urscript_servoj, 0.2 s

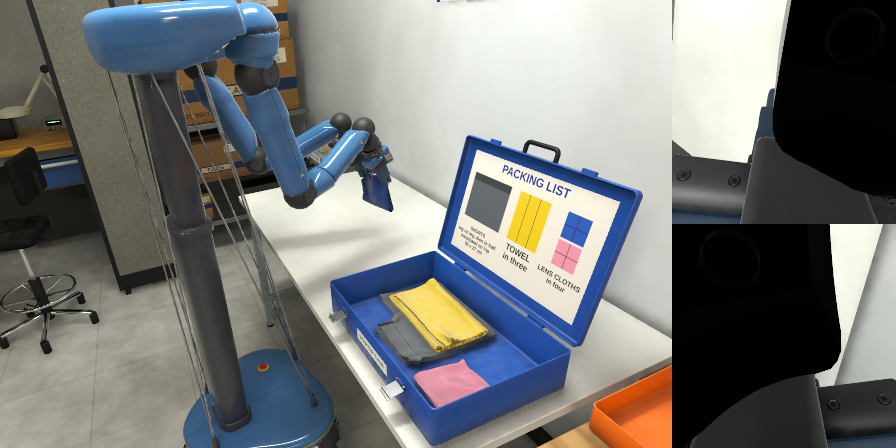R joints -11 9 111 -3 -96 -85, 551 -133 269, 41 2 -91, 91 10 41, 5. L joints -33 17 100 -14 -97 -55, 541 -17 270, 41 3 -91, -91 -10 -41, 6. Torso joints 836. Base. Camera -426 -1337 850, 48 76 -43, 83 -56 -7
servoj([-0.2000, 0.1556, 1.9326, -0.0576, -1.6674, -1.4894]) # right
rq_move(240) # right
servoj([-0.5734, 0.2926, 1.7447, -0.2491, -1.6894, -0.9676]) # left
rq_move(238) # left
set_torso([0.836])
set_base([0.000, 0.000, 0.0000])

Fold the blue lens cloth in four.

servoj([-0.2285, 0.1795, 1.9260, -0.0943, -1.6364, -1.3984]) # right
rq_move(255) # right
servoj([-0.5363, 0.3087, 1.7457, -0.2483, -1.6435, -1.0747]) # left
rq_move(243) # left
set_base([0.000, 0.000, 0.0001])
